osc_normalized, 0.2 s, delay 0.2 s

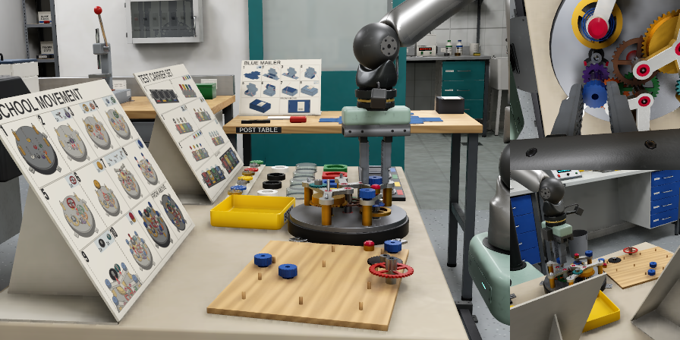R 346 177 89, 0 0 -100, 100 9 0, 23. Base. Camera 410 1383 337, 12 -97 -19, -99 -12 -2

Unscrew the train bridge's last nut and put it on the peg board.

[0.012, 0.011, 0.065, 0.000, 0.000, -0.076, 1.00, 0.000, 0.000, 0.000]
